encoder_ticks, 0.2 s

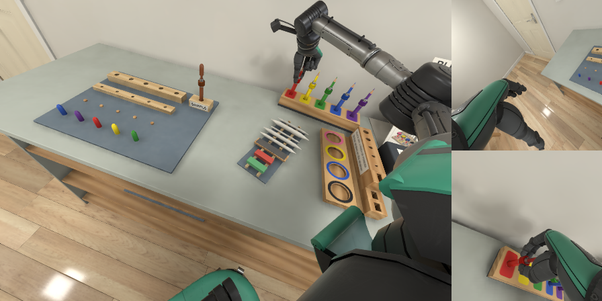R joints 97 71 -78 67 49 -84 59, 548 -646 917, -13 -6 -99, 40 -92 1, 14, tips 15 33 124, 23 60 125, 7 64 125, -9 40 61, -21 40 55. L joints 147 49 -79 82 84 -114 45, 485 287 1290, 0 0 -100, -95 -30 0, 96, tips 15 12 123, 21 -106 124, 4 -106 125, -13 -107 122, -28 -104 102. Torso joints 175. Base. Head -32 39. Camera 163 -46 1214, 51 -42 -76, -52 -84 11
3156,2854,1156,2805,2609,1094,2724,14,15,33,124,23,60,125,7,64,125,-9,40,61,-21,40,55,3720,2603,1149,2982,3005,752,2561,96,15,12,123,21,-106,124,4,-106,125,-13,-107,122,-28,-104,102,175,0,0,2048,1679,2493

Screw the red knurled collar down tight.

3173,2718,1166,2614,2552,952,2892,0,16,42,121,22,56,124,6,56,122,-9,40,58,-21,40,53,3720,2604,1149,2983,3006,752,2561,96,15,12,123,21,-106,124,4,-106,125,-13,-107,122,-28,-104,102,175,0,0,2048,1679,2492
